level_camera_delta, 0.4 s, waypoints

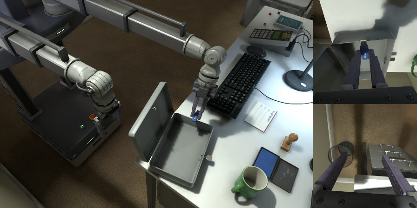R -161 715 445, 0 100 0, 59 0 81, 80. L 162 697 491, -16 92 -34, 90 0 -43, 17. Camera 791, 1 79 62, 100 -1 0

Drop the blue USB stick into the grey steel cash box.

R500500500 L476499441500520501495
